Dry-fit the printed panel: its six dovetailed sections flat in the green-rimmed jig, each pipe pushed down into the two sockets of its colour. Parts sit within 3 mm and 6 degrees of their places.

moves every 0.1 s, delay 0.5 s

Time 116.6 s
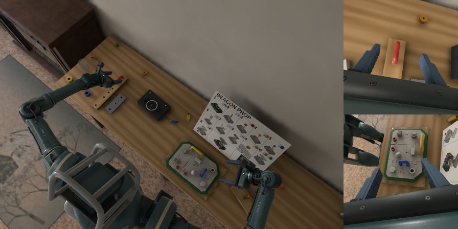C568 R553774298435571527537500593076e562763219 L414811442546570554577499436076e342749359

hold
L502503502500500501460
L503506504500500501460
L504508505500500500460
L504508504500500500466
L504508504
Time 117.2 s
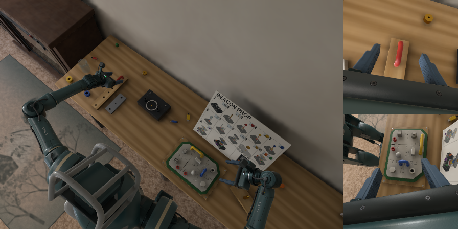C568 R553774298435571527537500593076e562763219 L415813443545570555577500436076e342749360

L503510505
L503512504
L503513504
L502508502
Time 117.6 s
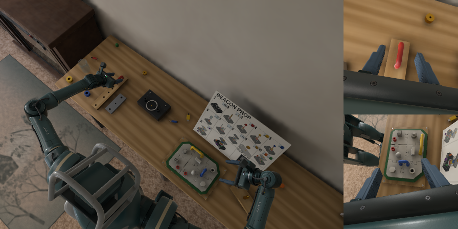C568 R553774298435571527537500593076e562763219 L416815444545571555577500436048e345750361

hold
hold
L500500500500500500472
hold
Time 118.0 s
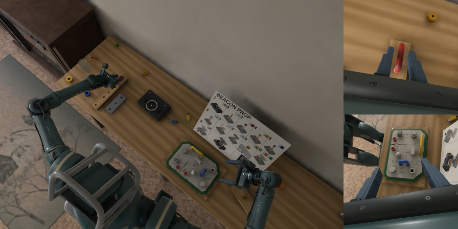C568 R553774298435571527537500593076e562763219 L417820446545571555577500436028e348752363

hold
hold
hold
hold
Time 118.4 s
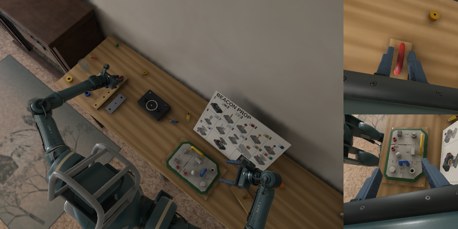C568 R553774298435571527537500593076e562763219 L418821446545571555577500436027e348752364

hold
hold
L500487500
L500475499e495490497
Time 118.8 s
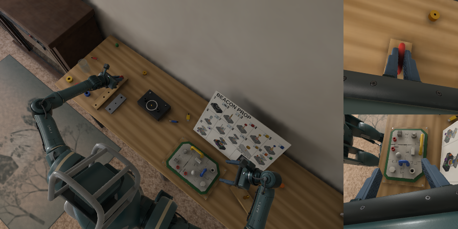C568 R553774298435571527537500593076e562763219 L418821446545571555577500436011e348752364

L503467494500503500500e493486495
L508468487500507500500
L518477472500511500500
L528485457500515500500
L532493449500516500500
L533495448500516500500
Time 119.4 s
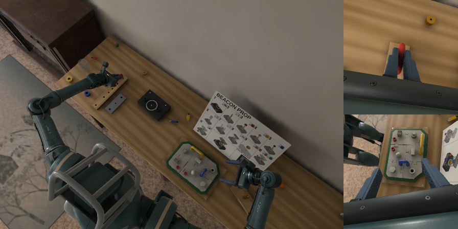C568 R553774298435571527537500593076e562763219 L418813445546571554576500435011e346749362

L533496447500516500500
L532495448500516500500e499496499
L532495448500516500500e501496501
L532496447500516500500e504495503
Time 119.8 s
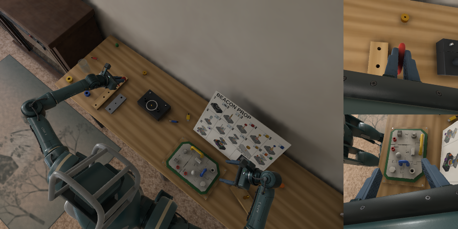C568 R553774298435571527537500593076e562763219 L428805430555571545563501422011e342747359

L532497447499516500500
L532497447500516500500
L531497448500516500500
L531498448500515500500e519494511
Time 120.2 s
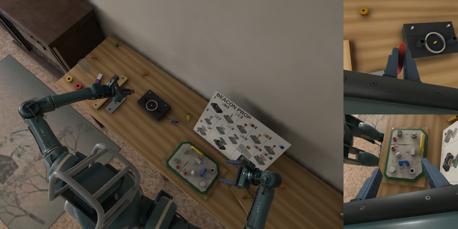C568 R553774298435571527537500593076e562763219 L442803408564570532543501410011e341746359

L531498449500515500500e524493513
L531498448500516500500e526494513
L531499448500516500500e530496514
L531500448500516500500e535496514
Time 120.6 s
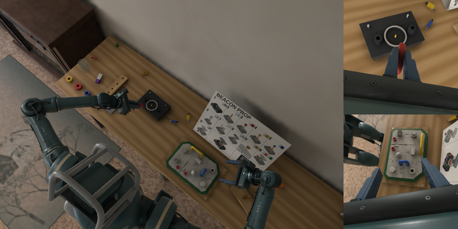C568 R553774298435571527537500593076e562763219 L455802385569571516522501402011e345745361

L531500447500516500500e539496514
L530502447500515500500e543497512
L530502448500515499500e545499510
L530502448500516500500
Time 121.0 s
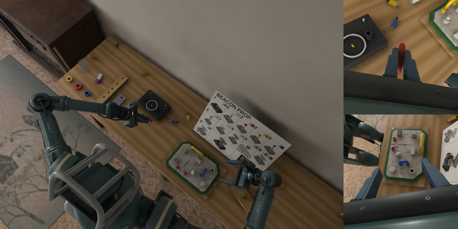C568 R553774298435571527537500593076e562763219 L468801364571571500499501400011e356742367

L530502448500516500500
L530502448500516500500
L529502449499515500500e553501497
L529502448500515500500e555500493
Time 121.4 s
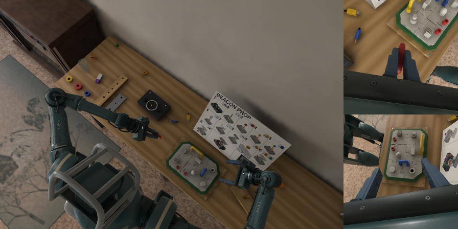C568 R553774298435571527537500593076e562763219 L481801341569570485477501403011e374741372

L528504451500515499500e551501490
L526506454500514499500
L517512470500510500500
L507516487500506500500
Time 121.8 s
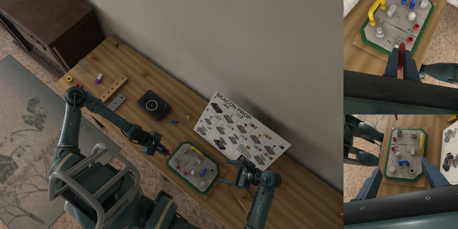C568 R553774298435571527537500593076e562763219 L494802319563571469455501411011e396742373

L501513497
hold
L500500500500500500500
hold
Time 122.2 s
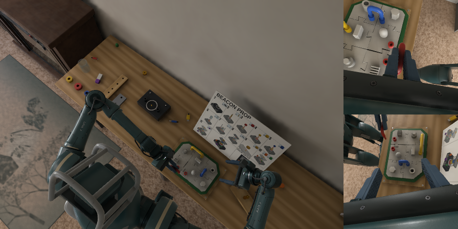C568 R553774298435571527537500593076e562763219 L504805301557570457439501421011e416743368

hold
L508500506
L515501511500501500500
L517503512500501501500
L514504510
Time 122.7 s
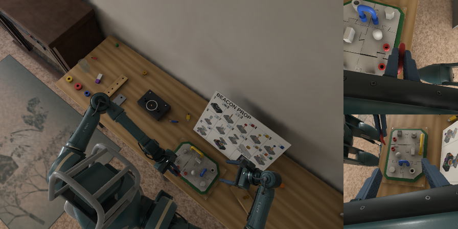C568 R553774298435571527537500593076e562763219 L504808300556570456437501422011e417746368

L508506506501500500500
L503508503
L500508501
L500508500
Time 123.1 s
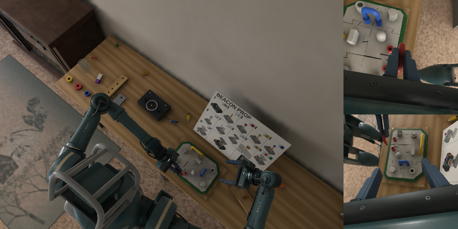C568 R553774298435571527537500593076e562763219 L508809303555570455436501423011e418748368

L500507500
L500507500
hold
hold
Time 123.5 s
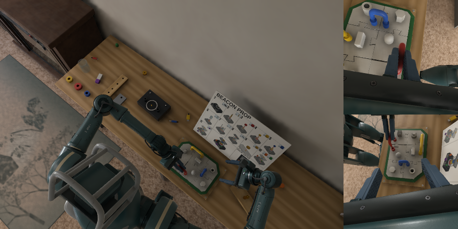C568 R553774298435571527537500593076e562763219 L511811305555571456436502423011e419750367

hold
L499506500
L499510500
L499512500
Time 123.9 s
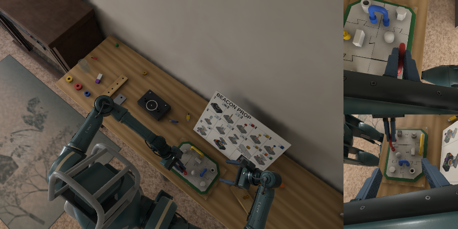C568 R553774298435571527537500593076e562763219 L511814305556570456436502423011e420751367

L499513500
L499514500
L499515500
hold
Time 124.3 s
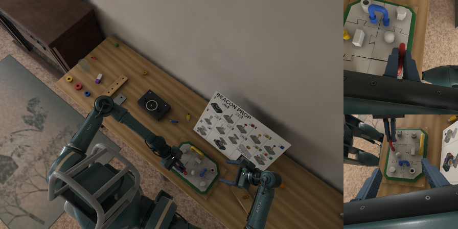C568 R553774298435571527537500593076e562763219 L511814305556570456436502423011e419752367

hold
hold
L500510501
L500507501
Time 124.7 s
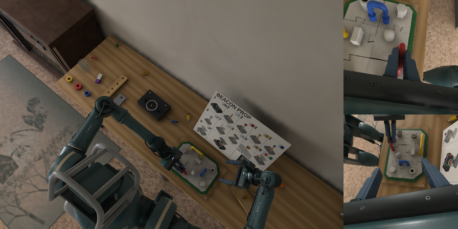C568 R553774298435571527537500593076e562763219 L511816305557569455436502423011e419754367

L500504501e504496499
L499502500501500503515e504494498
L499502500501500502500
hold
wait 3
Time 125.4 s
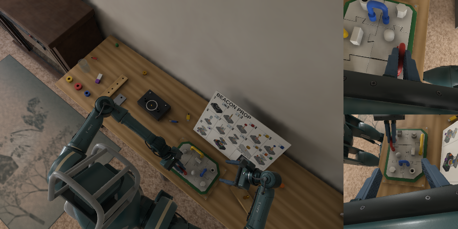C568 R553774298435571527537500593076e562763219 L511816305556570455436502423012e420753367

L500489500
L500478500500500500540
L498467501500500500540
L495462504500500500540
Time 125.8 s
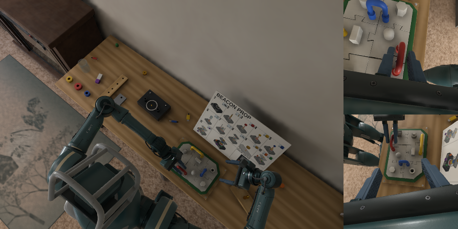C568 R553774298435571527537500593076e562763219 L511817305555571456436502423026e420752367

L489460510500500500540
L483464513500500500540
L483473513500500500540
L488483509500500500540
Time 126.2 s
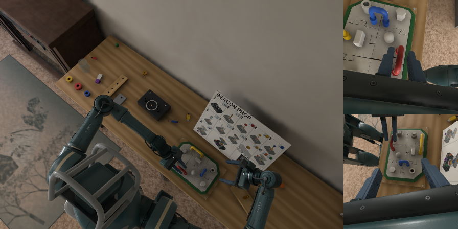C568 R553774298435571527537500593076e562763219 L511808305555571456436502423026e419748367

L494492505499500500537
hold
hold
hold
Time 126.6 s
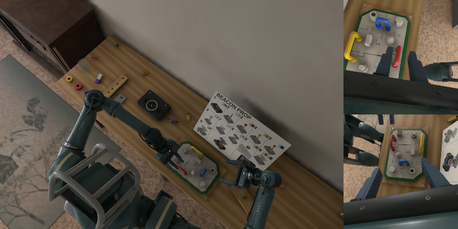C568 R553774298435571527537500593076e562763219 L505794310555571456437502423039e410741370

hold
L500500500
hold
hold
